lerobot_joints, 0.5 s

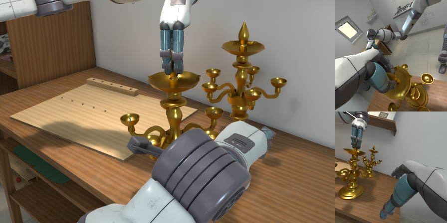R joints 28 44 34 112 85 -79 -9, 603 -497 276, 29 43 -86, 88 23 41, 119, tips 21 -14 152, 30 130 154, 6 130 155. L joints 117 12 -78 73 123 -84 -61, 692 -170 369, -1 -3 -100, 57 82 -3, 23, tips 22 -36 153, 34 -80 155, 9 -78 155. Torso joints 469. Base. Camera 236 -939 664, 44 79 -42, 86 -50 -3
{"right_j1.pos": 28.3, "right_j2.pos": 44.2, "right_j3.pos": 34.5, "right_j4.pos": 112.2, "right_j5.pos": 84.5, "right_j6.pos": -79.1, "right_j7.pos": -8.9, "right_grip.pos": 100, "right_thumb_x.pos": 21.3, "right_thumb_y.pos": -13.6, "right_thumb_z.pos": 151.9, "right_index_x.pos": 29.9, "right_index_y.pos": 129.6, "right_index_z.pos": 153.6, "right_middle_x.pos": 5.7, "right_middle_y.pos": 130.3, "right_middle_z.pos": 154.5, "left_j1.pos": 117.5, "left_j2.pos": 12.2, "left_j3.pos": -77.7, "left_j4.pos": 73.1, "left_j5.pos": 123.2, "left_j6.pos": -84.5, "left_j7.pos": -61.4, "left_grip.pos": 19, "left_thumb_x.pos": 21.9, "left_thumb_y.pos": -35.9, "left_thumb_z.pos": 152.9, "left_index_x.pos": 33.7, "left_index_y.pos": -79.9, "left_index_z.pos": 154.9, "left_middle_x.pos": 8.6, "left_middle_y.pos": -78.4, "left_middle_z.pos": 154.7, "t1.pos": 468.6, "forward.pos": 0.0, "left.pos": 0.0, "turn_left.pos": 0.0}

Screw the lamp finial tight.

{"right_j1.pos": 28.2, "right_j2.pos": 44.1, "right_j3.pos": 34.5, "right_j4.pos": 112.3, "right_j5.pos": 84.5, "right_j6.pos": -79.1, "right_j7.pos": -8.9, "right_grip.pos": 100, "right_thumb_x.pos": 21.2, "right_thumb_y.pos": -13.5, "right_thumb_z.pos": 151.9, "right_index_x.pos": 30.0, "right_index_y.pos": 129.5, "right_index_z.pos": 153.6, "right_middle_x.pos": 5.7, "right_middle_y.pos": 130.2, "right_middle_z.pos": 154.5, "left_j1.pos": 117.3, "left_j2.pos": 2.7, "left_j3.pos": -76.4, "left_j4.pos": 59.2, "left_j5.pos": 125.2, "left_j6.pos": -106.0, "left_j7.pos": -88.8, "left_grip.pos": 7, "left_thumb_x.pos": 21.9, "left_thumb_y.pos": -45.9, "left_thumb_z.pos": 150.9, "left_index_x.pos": 32.7, "left_index_y.pos": -72.9, "left_index_z.pos": 152.9, "left_middle_x.pos": 8.7, "left_middle_y.pos": -71.1, "left_middle_z.pos": 151.8, "t1.pos": 469.6, "forward.pos": -0.1, "left.pos": -0.1, "turn_left.pos": 0.0}
